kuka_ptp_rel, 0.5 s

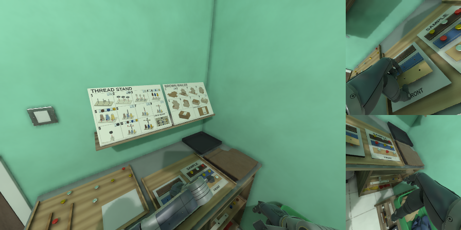R joints 93 16 -55 135 22 -102 -3, 345 -365 106, 5 -4 -100, 95 -31 6, 96, tips 15 -12 123, 21 106 124, 4 106 125, -13 107 122, -28 104 102. L joints -22 54 -48 66 0 -105 85, 511 -93 46, -1 0 -100, -88 -47 0, 22, tips 17 -21 107, 17 -71 108, 7 -45 63, -10 -43 56, -22 -42 51. Torso joints 531. Base. Camera 126 -13 635, 94 -10 -34, -10 -99 0

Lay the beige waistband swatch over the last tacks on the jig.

R: PTP_REL {A1 0.05, A2 -0.02, A3 0.03, A4 -0.04, A5 0.04, A6 0.03, A7 -0.06}
L: PTP_REL {A1 -0.80, A2 0.21, A3 0.09, A4 -1.53, A5 0.01, A6 0.90, A7 0.47}
L: GRIP(6.8)
